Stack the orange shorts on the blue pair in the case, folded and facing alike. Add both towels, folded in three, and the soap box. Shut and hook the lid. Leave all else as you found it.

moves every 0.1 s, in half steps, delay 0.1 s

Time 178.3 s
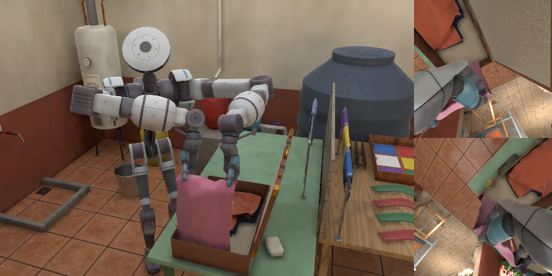C525 R474672534493526404502597526000t521548654i527569656m505561655e374607579 L515674521481526405495403474000t521453653i531438655m505440654e564627668

hold
hold
hold
hold
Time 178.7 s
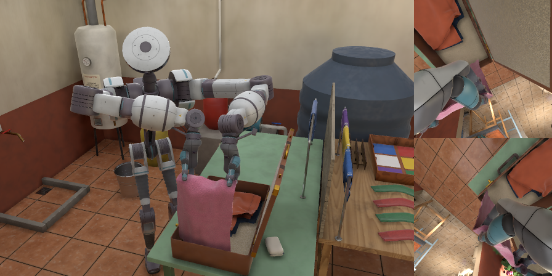C525 R473672534493526404502597526000t521548654i527569656m505561655e373607579 L515674521481526405495403474000t521453653i531438655m505440654e564627668

R499506498 L501504497
R499512494 L499506494
R499522489 L499512489
R498526488 L498514488
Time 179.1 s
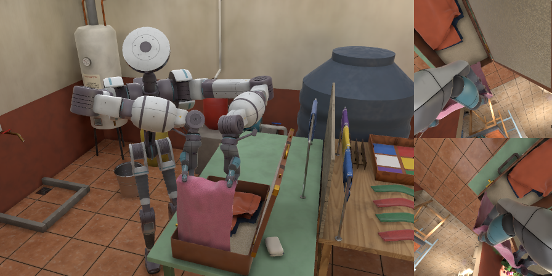C525 R473674533493526404502597526000t521548654i527569656m505561655e374608578 L515675520481526405495403475000t521453653i531438655m505440654e564627667

R500530496 L500520496
R503530505502500499500 L503522505502500499500e501500502
R507528519 L507524517
R509526527504500500500 L508522525504500500500
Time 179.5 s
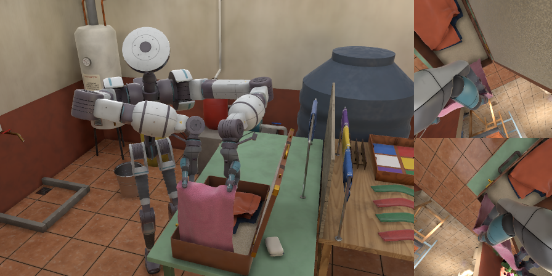C525 R474680533493527404502596527000t521548654i527569656m505561655e374611577 L515679519481527406494404474000t521453653i531438655m505440654e564628666

R509526531 L509526531
R511526530504500500500 L511524530504500500500
R510526528504500500500 L510526528504500500500
R508526528504500500500e513506500 L509528527504500500500
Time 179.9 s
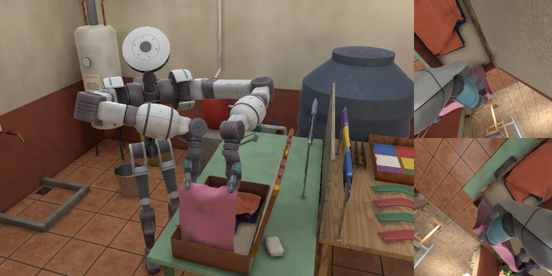C525 R476685539493529405502596529000t521548654i527569656m505561655e377613577 L517684526481530406494404471000t521453653i531438655m505440654e566630670

R508528528504500500500 L509528527504500498500
R509528527504500500500 L508528528504500498500
R509530527504500500500 L508528525504500500500e508502516
R508530525504500500500 L508530525504500500500
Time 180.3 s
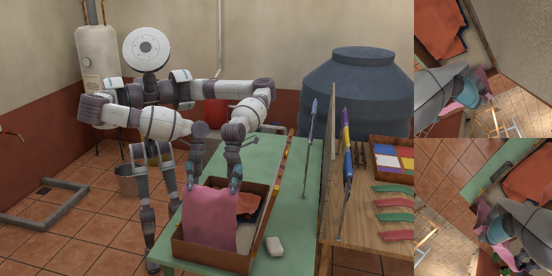C525 R478692545493532406502595532000t521548654i527569656m505561655e380616576 L520691532482533407494405468000t521453653i531438655m505440654e569632675

R508530525504500500500 L507530526504500500500
R508530525504500500500 L507530526506500499500
R507530526504500500500 L508530525
R507530526504500500500 L508530525504500498500
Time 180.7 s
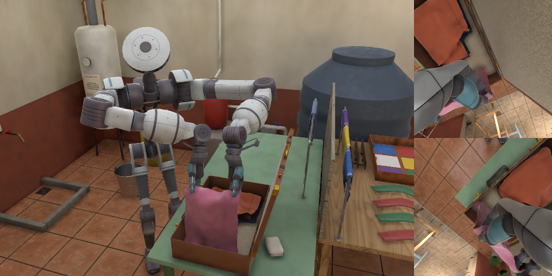C525 R479697550493535407502594535000t521548654i527569656m505561655e382619576 L521696537482535408493407465000t521453653i531438655m505440654e570633677

R508530525504500498500 L508532525504500500500
R509530527504500498500 L508530525504500500500
R508530525504500500500e516514501 L508530525504500500500
R508530525504500500500e514510502 L508530525504500500500
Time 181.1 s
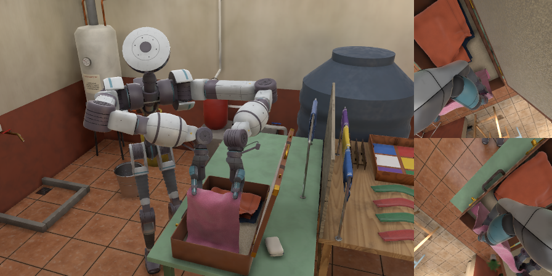C525 R481704555493537408503593537000t521548654i527569656m505561655e385623576 L523703542482538409493407463000t521454653i531438655m505440654e572635681

R508528525504500500500 L508530525504500500500
R507530526504500500500 L508532525504500498500
R508528523504500500500 L508528523504500498500
R507524521504500500500 L507522521504500500500
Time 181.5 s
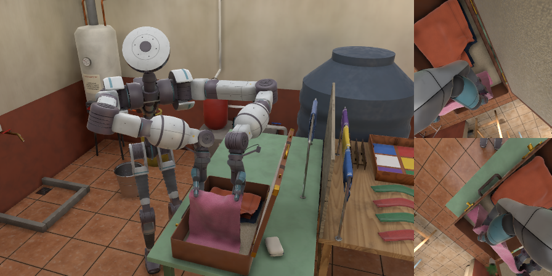C525 R483711561493540409503591540000t521548654i527569656m505561655e389626576 L525710548483541410492409460000t521454653i531438655m505440654e574638685

R507518517 L504518516
R504514512502500499500 L504514512502500499500
R501508506502500499500
L501502502
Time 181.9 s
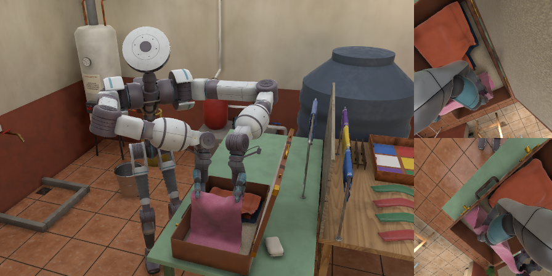C525 R484714564493542409503591542000t521548654i527569656m505561655e390628576 L525713550483542411492409459000t521454653i531439655m505440654e574639686

hold
hold
hold
hold
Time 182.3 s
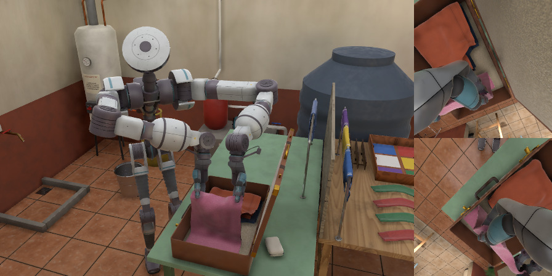C525 R484714564493542410503591542000t521548654i527569656m505561655e390629576 L525713550483542411492409459000t521454653i531439655m505440654e575639686

hold
hold
hold
hold
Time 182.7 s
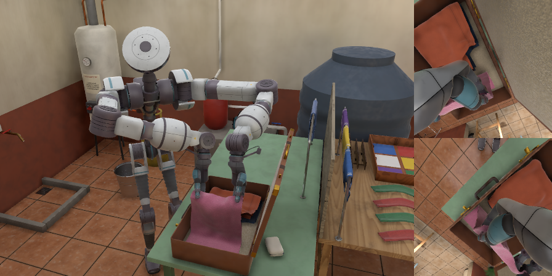C525 R484714564493542410503591542000t521548654i527569656m505561655e390629576 L525713550483542411492409459000t521454653i531439655m505440654e575639686

hold
hold
hold
hold
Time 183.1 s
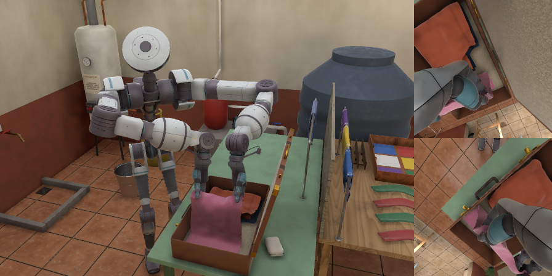C525 R484714564493542410503591542000t521548654i527569656m505561655e390629576 L525713550483542411492409459000t521454653i531439655m505440654e575639686

hold
hold
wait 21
R498504496 L498504496
R497510490 L496510493502500499500e495496487
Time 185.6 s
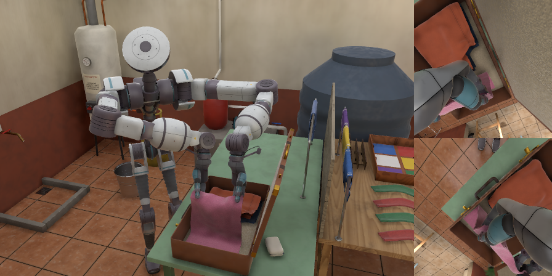C525 R484714564493542410503591542000t521548654i527569656m505561655e390629576 L525713550483542411492409459000t521454653i531439655m505440654e575639686

R494516485503500501500 L495518487e492498480
R493520481504500500500 L493520481503500501500
R491522478 L491522478504500500500
R489530479504500498500 L489530479
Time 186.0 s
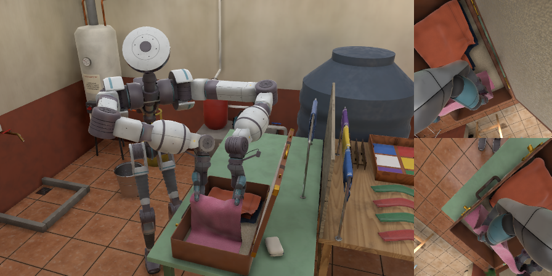C525 R483717561493543410503590543000t521548654i527569656m505561655e388630575 L525716548483543411492410458000t521454653i531439655m505440654e573639683

R491530478504500500500 L490528476504500498500
R491526478 L492526475
R491526478502500499500 L490526476504500500500
R490528476504500498500e487510496 L491528478504500500500
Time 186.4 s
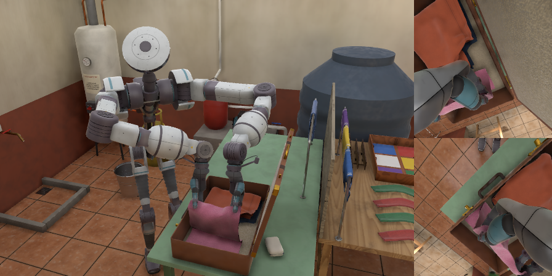C525 R481723557493546411503589546000t521548654i527569656m505561655e386634574 L522722543483546413491411455000t521454653i531439655m505440654e570641676

R489528474504500500500 L492526475504500500500
R491524473504500500500 L492526475e482506466
R492524475504498500500 L491524473504500498500
R492524475 L491524473
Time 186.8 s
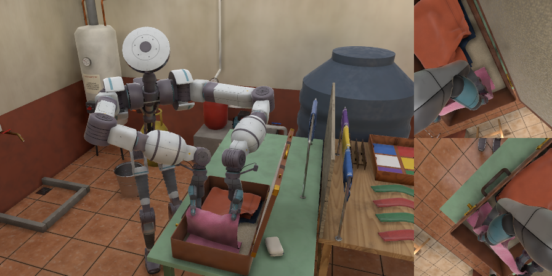C525 R479728551493548413503588548000t521548654i527569656m505561655e384637574 L521728538483548414491412453000t521454653i531439655m505440654e567643669

R492524475504500498500 L490528476504500500500
R491524473504500498500 L492526475504498500500
R491526473504500500500 L492526472
R491526473 L491524473504500498500
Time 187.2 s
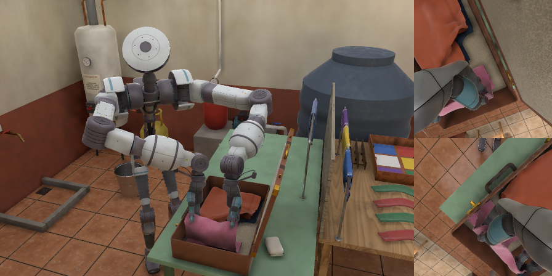C525 R477734545494551414504586550000t521548654i527569656m505561655e381642573 L518734532484551416491414450000t521454653i531439655m505440654e562646661

R492524475504500500500 L492526475
R490522476 L492524475504500498500
R491522478504500498500 L492524475
R492520480 L491520478504500500500
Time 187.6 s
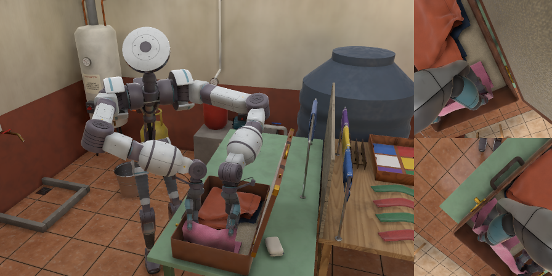C525 R475739540494553415504585553000t521548654i527569656m505561655e379645573 L517739526484553417489415448000t521454653i531439655m505440654e557649655

R493516483503500501500 L494516485
R496510488 L496510488
R499506494 L500506496
hold
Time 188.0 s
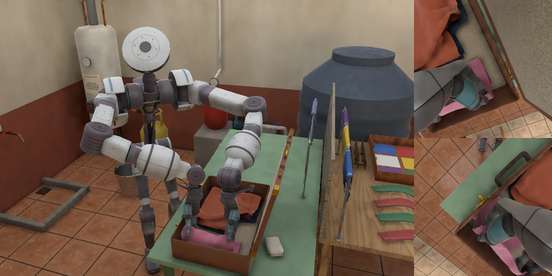C525 R474742537493554416504584554000t521548654i527569656m505561655e379647573 L515742523484554418490416447000t521454653i531439655m505440654e555651652

hold
hold
hold
hold
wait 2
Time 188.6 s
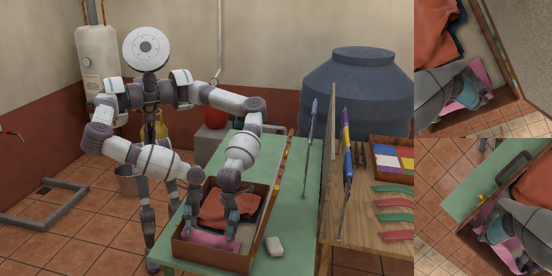C525 R474743537494554416504584554000t521548654i527569656m505561655e379647573 L516742523484554418490416447000t521454653i531439655m505440654e555651652

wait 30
R500504500502500499500 L500506500502500499500e495494494
R501508502504500498500 L501512502504500498500
R503512505506500499500 L502518504506500499500
R505518509509500500500 L505526509511500499500
R506520512511500499500 L506526512511500499500
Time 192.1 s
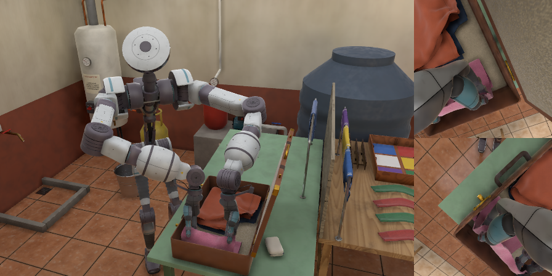C525 R474745538494557418504582557000t521548654i527569656m505561655e379649573 L516745524484557420489418444000t521454653i531439655m505440654e553652650

R508520516511500499500e507508501 L509524518508500498500
R509520522509500500500 L510524524508498498500
R511520530509500500500 L510522528510498497500
R512518532508500498500 L510520528510500497500
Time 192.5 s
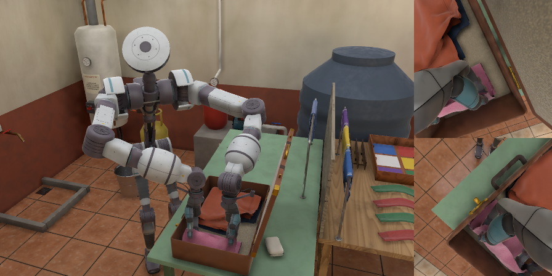C525 R476749541494562422504578562000t521548654i527569656m505561655e380650573 L517750528485562423488421439000t521454653i531439655m505440654e554653651

R509516531509500500500 L509518531510500497500
R509514529509500500500 L509516531511500499500
R510512528511500499500 L509512531511500499500e506494508
R510510528511500499500 L510510528509500500500e505492506
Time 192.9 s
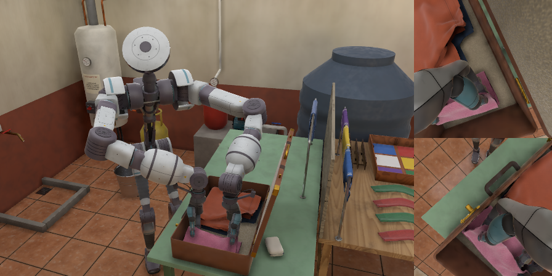C525 R478752548494567426505575567000t521548654i527569656m505561655e382653573 L520754534486567427487426434000t521454653i531439655m505440654e555653652

R509506527508500498500 L508508525508500498500
R507504521506500499500 L507506521
R504504516504500500500 L504504516506500499500
R502502508
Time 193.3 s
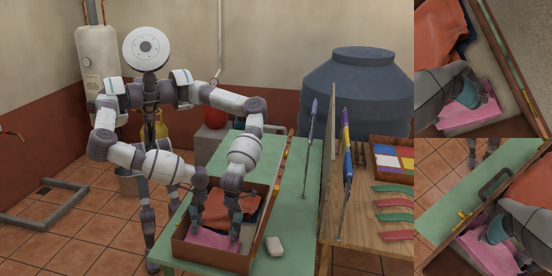C525 R480754553495571430505570571000t521548654i527569656m505561655e382655574 L521756540487571431486430430000t521454653i531439655m505440654e556652654

hold
L500500500
hold
hold
R500498500 L500498500
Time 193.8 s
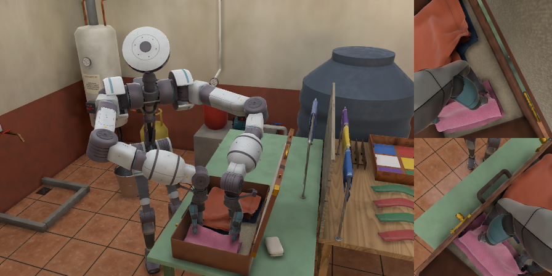C525 R480754554495572430505570572000t521548654i527569656m505561655e383656574 L522756541487572432486431429000t521454653i531439655m505440654e556652654

R500498500502500499500t503526489i502483492m502496496 Lt503477491i498513495m501503497
R500496500t501505496i503501498m501511500 L500498500502500499500t501496497i499493500m501488500
R500498500503500501500t500485499i503513499m501519501 L501498502t501513500i500480501m500480501
R501498502503500501500t499481500i502516500m500522501 L500496500502500499500t501517501i501478500m501476502
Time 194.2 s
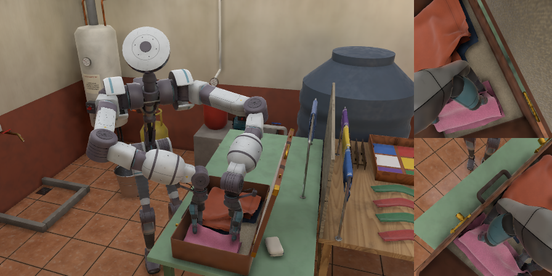C525 R480754554495572431505569572000t522548653i529571655m506567654e382656574 L522756541487573433486431429000t520453652i529434655m505434654e556652654

R501498502t499480500i501516500m500516499 Lt501519501i500479499m501484500
R501496502502500499500t500491500i500507500m500508499 L500496500503500501500t500508500i500491499
Rt500498500i500501500m500502500 Lt500502500i500498500m500498499
R500498500502500499500 L500496500502500499500
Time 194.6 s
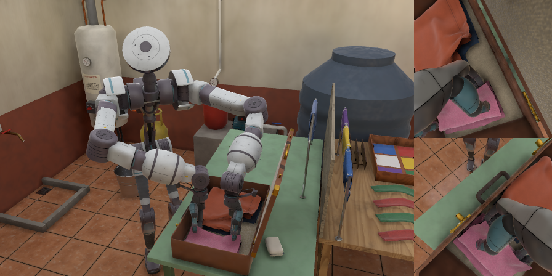C525 R480753555495573432505568573037t521529653i530587655m506586654e382656574 L522755541487574434486432428037t521471653i530413654m506414654e556652654

R501498502503500501500 L501498502502500499500
R504494507504500500500t500501500 L502496508504500498500
R507494514504500500500 L507494517506500499500
R507494521506500499500 L507492521506500499500
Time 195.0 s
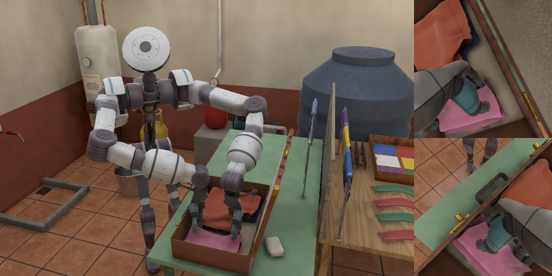C525 R481753556495575434505566575036t521530653i530586655m506586655e382656574 L522755542488575435486434426036t521470653i530414655m506414654e556651654

R508494523506500499500 L507494521506500499500
R507492521506500499500 L507494521506500499500
R506494520504500500500 L507494519506500499500
R507494519505500502500e507494501 L506494520506500499500
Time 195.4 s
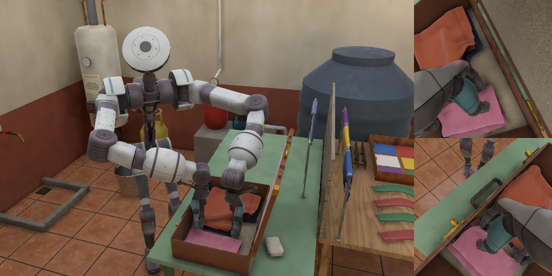C525 R482751561496578437506563578035t521530653i530586655m506586655e383656574 L524753547488578439485438423036t521470653i530414655m506414654e558649656

R508494520507500501500e507494501 L506494520506500499500
R508492520506500499500 L507492521506500499500
R506492520506500499500 L507492519
R504496512 L504496512
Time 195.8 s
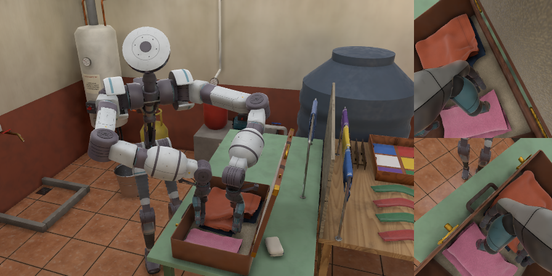C525 R484750565496580440506560580035t521530653i530586655m506586655e384655574 L525752551489580442485441421036t521470653i530414655m506414654e559648657

L502500504502500499500
hold
hold
R500486504496500500500t500498500i500502500m500502500 L499484503496500502500t500501500i500499500m500499500e506484508
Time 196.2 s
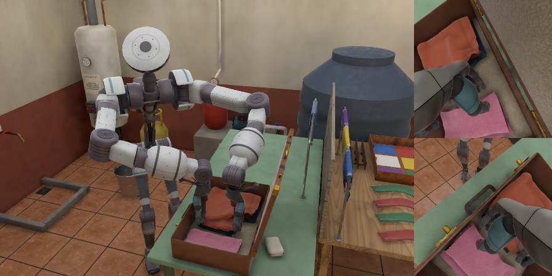C525 R484750566496581441506559581035t521530653i530586655m506586655e384655574 L526752552489581442484441421036t521470653i530414655m506414654e560648658

R501468511493498499500t500495500i500505500m500505500 L499464507492498502500t500505500i500495500m500495500
R501448515488496499500t500491500i500508500m500508500 L501440511488494502500t500508500i500492500m500492500
R500440518485494501500t500489500i500510500m500510500 L499430516486492503500t500510500i500490500m500490500
R498432517481494503500e504442500 L498422517481492503500t500508500i500492500m500492500e531466551
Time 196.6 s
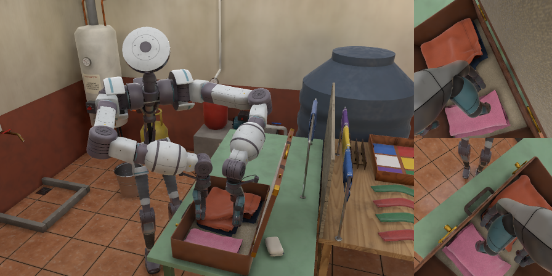C525 R484742568497577436504564577048t521524653i530592655m506592655e383651573 L526743553490577437487436424047t521476653i530408655m506408654e562644662

R497430515480494501500e503438501 L496422518479492504500e530464554
R494434510478492500500e498442501 L494430519479492502500
R489442508478492500500e496450502 L492438520477492503500
R483448502475490500500e488448502 L488446520474492502500
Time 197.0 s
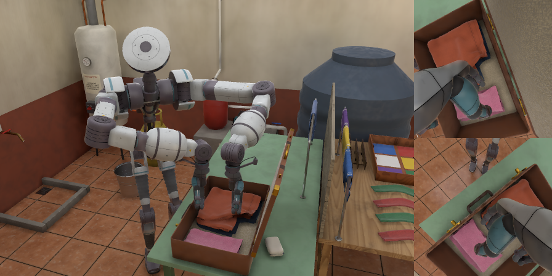C525 R483728570501566425500575566059t521518653i530598655m506598655e383640573 L525727557493567426493425434060t521482653i530402655m506402654e568637673

R479448499472488499500 L487450523471492501500
R474452498471488497500 L483456524471494501500
R470456495471488497500 L482460525471494501500
R468460490472488499500 L476464524471492501500
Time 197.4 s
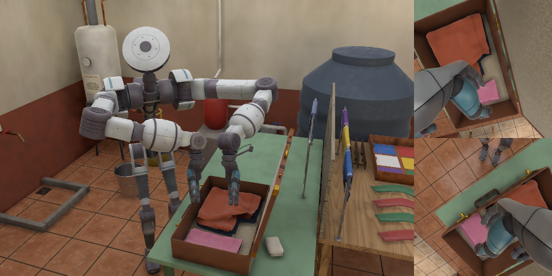C525 R478716569510548413496588548060t521518653i530598655m506598655e378627574 L521715562497548412497412452060t521482653i530402655m506402654e575635687

R468466490474488498500 L475468522473492500500
R468472487474488498500 L473474518471492501500
R468478487471488497500 L474478516471492501500
R470484486471488497500 L473486514473492500500
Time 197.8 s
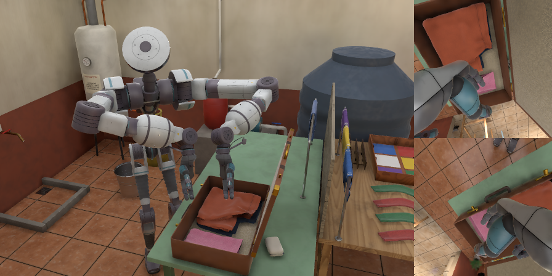C525 R472709566519529406495596529060t521518653i530598655m506598655e372622574 L516709565503530405500404470060t521482653i530402655m506402654e577638694

R472490485474488493500 L472490512472490499500
R472492485475488491500e470494500 L471492509471490497500
R470492482473488491500 L471494509471488497500e496532488
R472492481473486491500 L469494509473488496500
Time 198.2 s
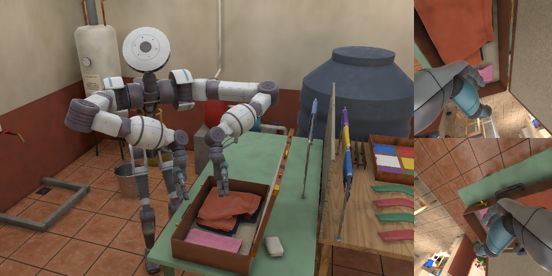C525 R466706563528510405499600510060t521518653i530598655m506598655e366621574 L511706567510511401500401489060t521482653i530402655m506402654e577645693

R474492480473486491500 L468492508470488495500
R471502479476486492500 L468500508472488494500
R472500476476486492500 L468500508473488496500
R474500475476488492500e451536496 L470500507474490498500
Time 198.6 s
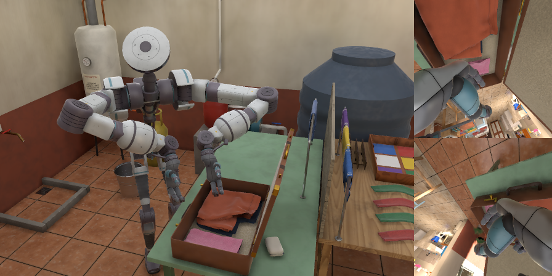C525 R462704559536493407504600494060t521518653i530598655m506598655e360622574 L506704569518493402497400507060t521482653i530402655m506402654e576651690

R478502480478488493500e444554496 L471504506476490497500
R483504484483490493500e449554497 L479504504482492496500
R486502487487494496500e463538499 L484504504487494498500
Re479522499 L492502502
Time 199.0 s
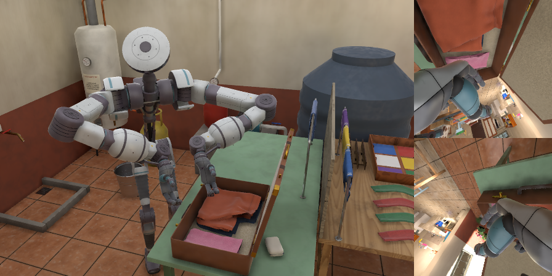C525 R458703555542478412510598480060t521518653i530598655m506598655e350630573 L500703570523478405495402521060t521482653i530402655m506402654e573659684

R499500498497498499500
L502500499497500499500
hold
L500500500500500500500
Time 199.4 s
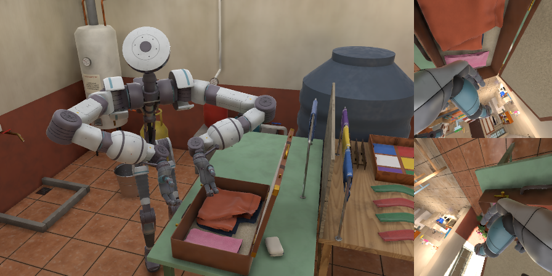C525 R457703554543476413511597478060t521518653i530598655m506598655e347633573 L500703570524475406494403524060t521482653i530402655m506402654e572660682

hold
hold
hold
B499502503
B497505508
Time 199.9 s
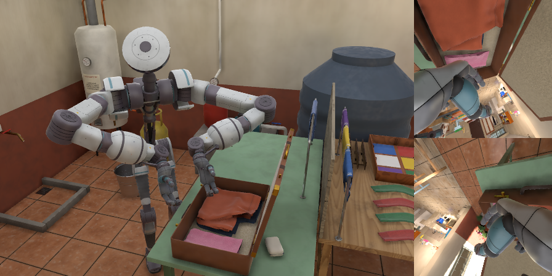C525 R457703554543476413511597478060t521518653i530598655m506598655e347633573 L500703570524476406494403523060t521482653i530402655m506402654e572660682

R501500502 B494509515
B492513521
B489518527
B487521532
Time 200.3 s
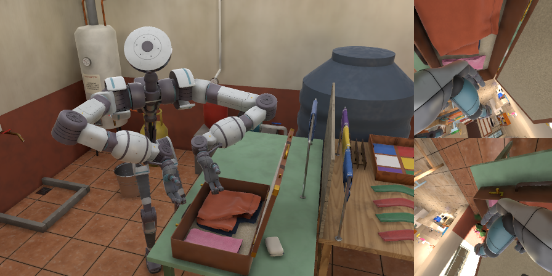C525 R466704559546476415512597479060t521518653i530598655m506598655e355633574 L508703576528476407493403523060t521482653i530402655m506402654e576661692

B485524537
B483527542
B481530546
B479532550
